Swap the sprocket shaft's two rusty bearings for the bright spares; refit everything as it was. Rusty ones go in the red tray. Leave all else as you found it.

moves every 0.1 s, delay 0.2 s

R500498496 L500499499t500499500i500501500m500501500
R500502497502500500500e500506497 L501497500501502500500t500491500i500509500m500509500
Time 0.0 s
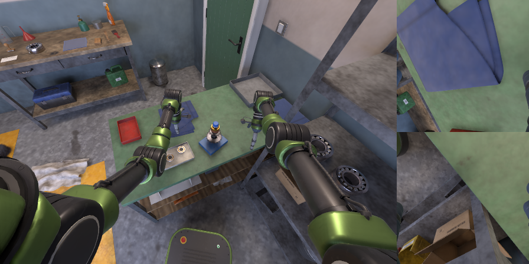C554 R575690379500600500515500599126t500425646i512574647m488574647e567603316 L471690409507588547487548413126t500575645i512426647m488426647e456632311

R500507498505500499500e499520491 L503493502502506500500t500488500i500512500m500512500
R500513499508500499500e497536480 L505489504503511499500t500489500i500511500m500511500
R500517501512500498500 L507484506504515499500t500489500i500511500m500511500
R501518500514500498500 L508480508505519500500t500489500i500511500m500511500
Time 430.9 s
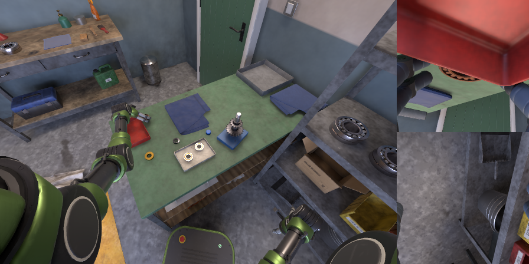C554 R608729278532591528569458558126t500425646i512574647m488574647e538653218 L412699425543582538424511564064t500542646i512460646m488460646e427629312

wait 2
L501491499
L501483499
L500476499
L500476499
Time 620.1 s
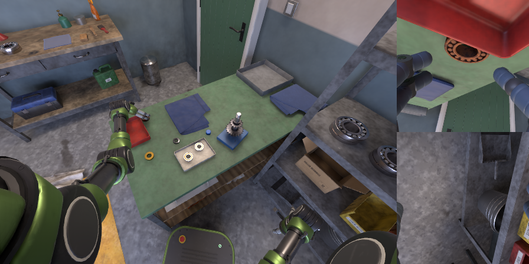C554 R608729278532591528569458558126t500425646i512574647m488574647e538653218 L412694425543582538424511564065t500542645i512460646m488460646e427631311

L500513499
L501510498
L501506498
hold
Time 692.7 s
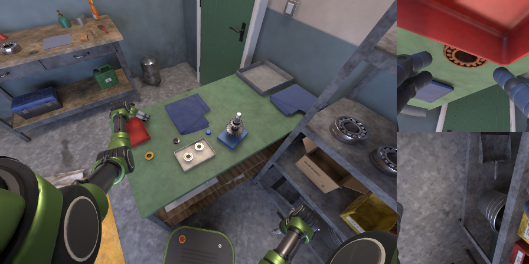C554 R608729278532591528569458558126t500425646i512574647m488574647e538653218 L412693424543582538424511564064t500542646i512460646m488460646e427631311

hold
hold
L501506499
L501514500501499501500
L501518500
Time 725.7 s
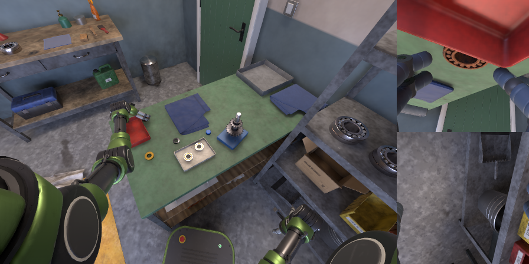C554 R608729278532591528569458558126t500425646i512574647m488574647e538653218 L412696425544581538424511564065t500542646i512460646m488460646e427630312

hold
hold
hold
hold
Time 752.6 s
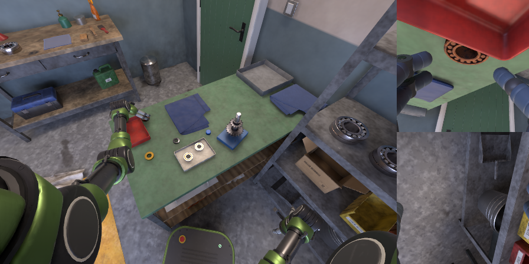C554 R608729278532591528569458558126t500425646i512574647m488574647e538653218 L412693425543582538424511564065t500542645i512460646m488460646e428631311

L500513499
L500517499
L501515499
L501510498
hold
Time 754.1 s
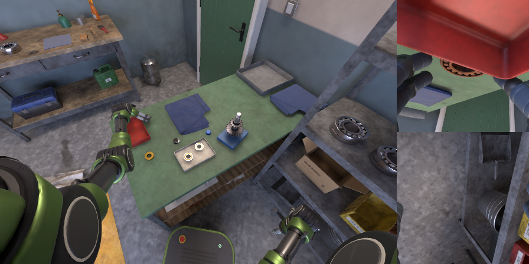C554 R608729278532591528569458558126t500425646i512574647m488574647e538653217 L412696425543582538424510564064t500541645i512460646m488460646e428631311

hold
hold
L500498499
hold
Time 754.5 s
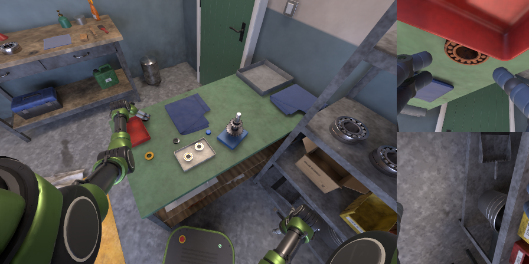C554 R608729278532591528569458558126t500425646i512574647m488574647e538653218 L412693425543582538424511564064t500541645i512460646m488460646e428631311

L500499499
L500506498
L500513498500501499500
L499517498
L499515499
L500510499
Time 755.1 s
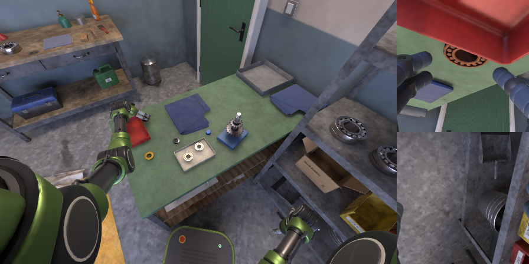C554 R608729278532591528569458558126t500425646i512574647m488574647e538653218 L412695425543582537424511564064t500541645i512460646m488460646e427630312

hold
hold
Lt500501500
hold
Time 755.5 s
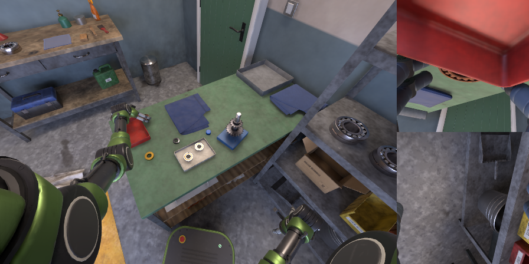C554 R608729278532591528569458558126t500425646i512574647m488574647e538653218 L412699425544582537424511564064t500541645i512460646m488460646e427629313

hold
L500492499
L500486499
L500481499
L501482498
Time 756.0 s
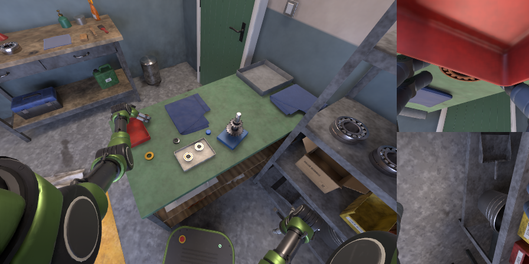C554 R608729278532591528569458558126t500425646i512574647m488574647e538653217 L412696425544582537424511564065t500542645i512460646m488460646e427630312

L501487498
hold
hold
hold
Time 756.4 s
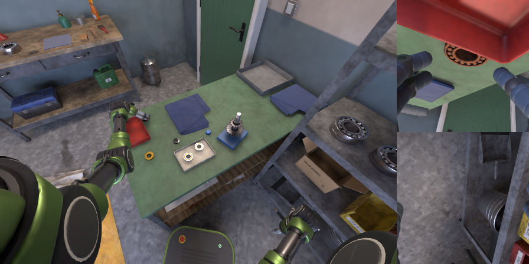C554 R608729278532591528569458558126t500425646i512574647m488574647e538653218 L412693424544582537424511564065t500542645i512460646m488460646e427631311

L501506500
L502513501
L502517500501500501500
L501515500
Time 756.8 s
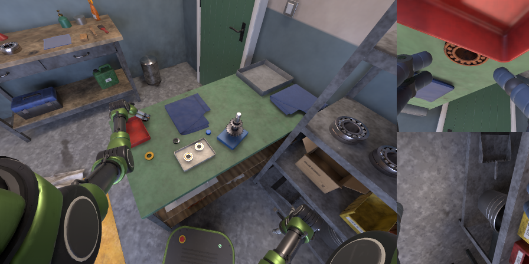C554 R608729278532591528569458558126t500425646i512574647m488574647e538653218 L412695425544582537424511564065t500542645i512460646m488460646e427630312

L501510499
hold
hold
hold
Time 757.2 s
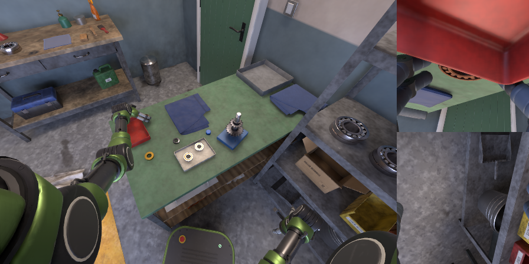C554 R608729278532591528569458558126t500425646i512574647m488574647e538653217 L413699425543582538424510564065t500542645i512460646m488460646e427629312

L500492499
L500486499
L500481499
L501482498
L501487498
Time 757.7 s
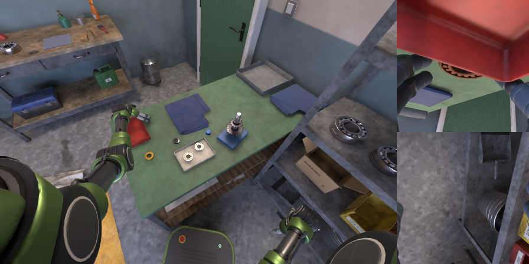C554 R608729278532591528569458558126t500425646i512574647m488574647e538653217 L413696425543582538424510564065t500542645i512460646m488460646e427630312

hold
hold
hold
hold
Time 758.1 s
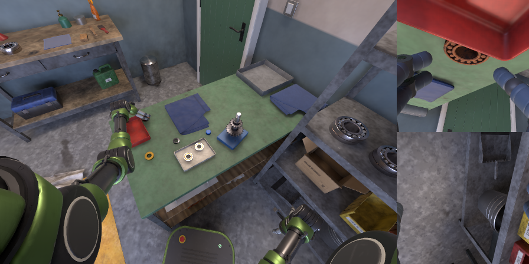C554 R608729278532591528569458558126t500425646i512574647m488574647e538653218 L413693425543582538424510564065t500542645i512460646m488460646e428631311

L500506498
L500513498499499499500
L500517498
L500515499
L500510498500500500500
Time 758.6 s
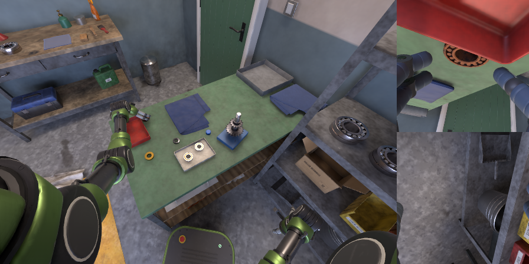C554 R608729278532591528569458558126t500425646i512574647m488574647e538653218 L413695425543582538424511564065t500542645i512460646m488460646e427630312

hold
hold
hold
hold
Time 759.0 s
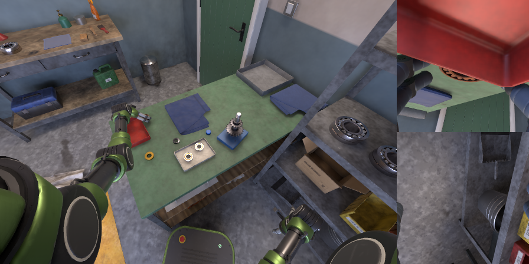C554 R608729278532591528569458558126t500425646i512574647m488574647e538653218 L412699425544582538424511564065t500542645i512460646m488460646e427629312

hold
hold
L500500499
Lt500499500
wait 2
L501493499
L501487499
L501481499
L501481498t500501500
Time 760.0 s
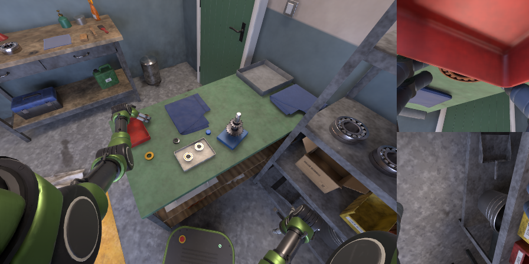C554 R608729278532591528569458558126t500425646i512574647m488574647e538653218 L412698424543582538424511564064t500541645i512460646m488460646e427630312

L501486498
hold
hold
hold
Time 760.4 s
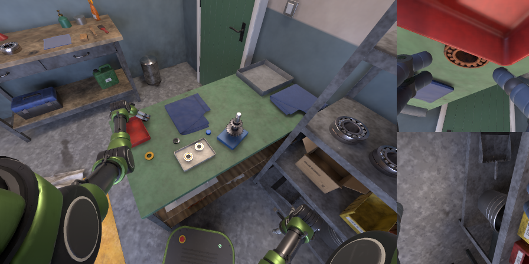C554 R608729278532591528569458558126t500425646i512574647m488574647e538653218 L412693424543582537424511564064t500542645i512460646m488460646e427631311

hold
L500499499
L500503499
L500510499
L500515500
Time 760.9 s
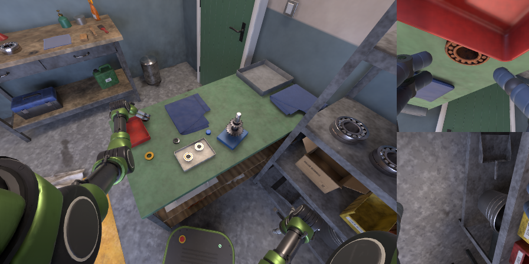C554 R608729278532591528569458558126t500425646i512574647m488574647e538653218 L412693424544582537424511564064t500542645i512460646m488460646e427631311

L500516499
L500512499
hold
L500502499
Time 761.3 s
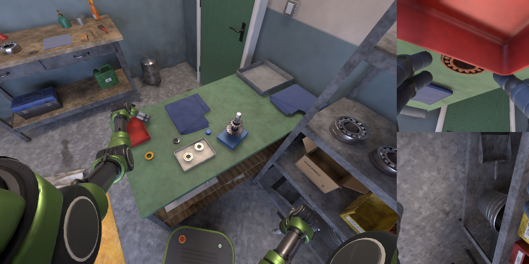C554 R608729278532591528569458558126t500425646i512574647m488574647e538653217 L412698425544582537424511564064t500542645i512460646m488460646e427629312

hold
hold
hold
L500493499
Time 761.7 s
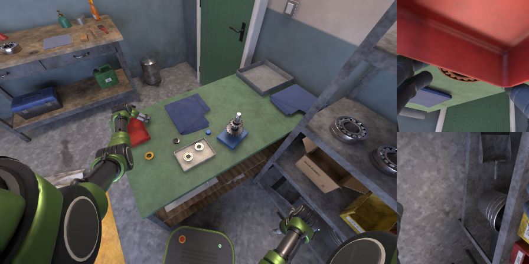C554 R608729278532591528569458558126t500425646i512574647m488574647e538653218 L412699425543582538424511564064t500542645i512460646m488460646e427629313

L500487499
L500482499
L501481498
L501486498
hold
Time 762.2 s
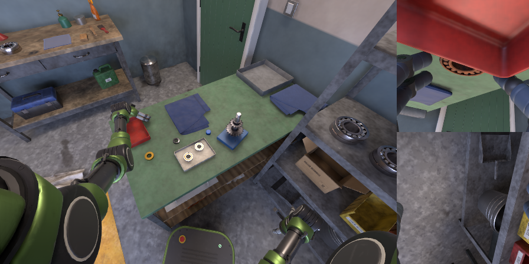C554 R608729278532591528569458558126t500425646i512574647m488574647e538653217 L412695425543582537424511564064t500542645i512460646m488460646e427630311

hold
hold
hold
hold
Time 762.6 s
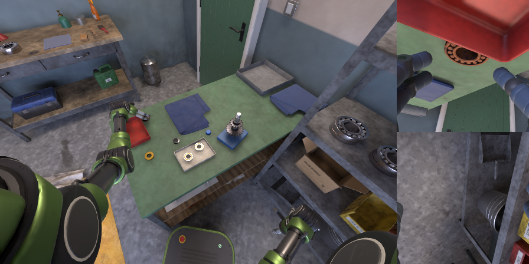C554 R608729278532591528569458558126t500425646i512574647m488574647e538653218 L412693424544582537424511564064t500542645i512460646m488460646e427631311

L501506499
L501513499501500501500
L501517499
L501515499
L500509499
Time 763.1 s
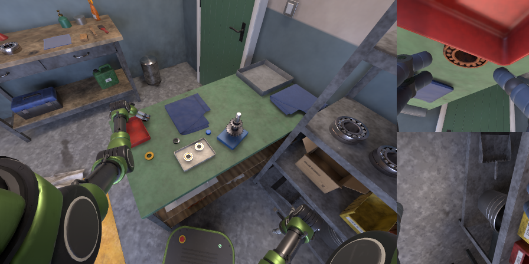C554 R608729278532591528569458558126t500425646i512574647m488574647e538653218 L412696425543582538424511564064t500542645i512460646m488460646e427630311

L500504499
hold
hold
hold
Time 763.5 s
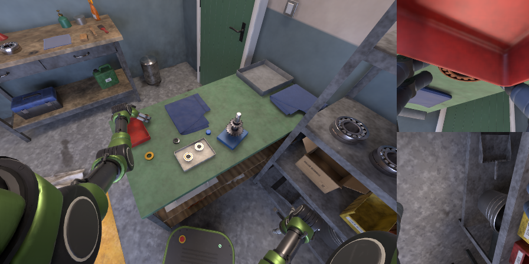C554 R608729278532591528569458558126t500425646i512574647m488574647e538653218 L412699425543582538424510564064t500542645i512460646m488460646e427630312

L501493499
L501487499
L501482499
L501482498
L500486498
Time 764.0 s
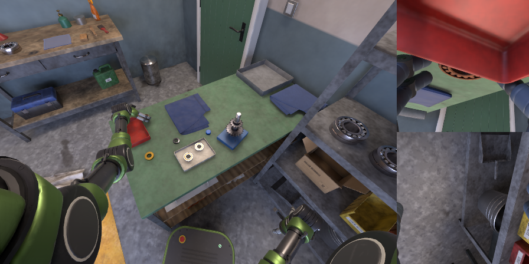C554 R608729278532591528569458558126t500425646i512574647m488574647e538653217 L412696425543582538424510564064t500542645i512460646m488460646e427631311

L500492499
hold
hold
hold
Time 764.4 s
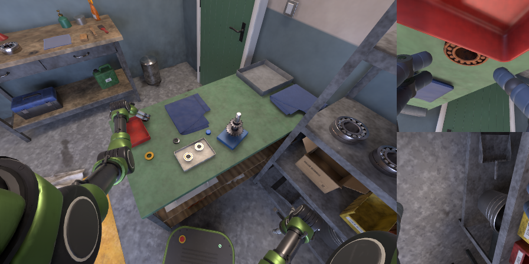C554 R608729278532591528569458558126t500425646i512574647m488574647e538653218 L412693425543582538424510564064t500542645i512460646m488460646e428631311

hold
L501506499
L500513498
L500517498
L500514499
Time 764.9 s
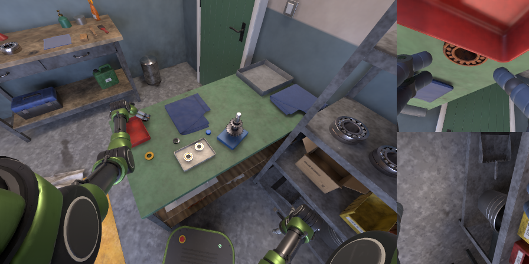C554 R608729278532591528569458558126t500425646i512574647m488574647e538653218 L412696425543582538424510564064t500542645i512460646m488460646e427631311

L500509499
hold
hold
L501499499500500500500
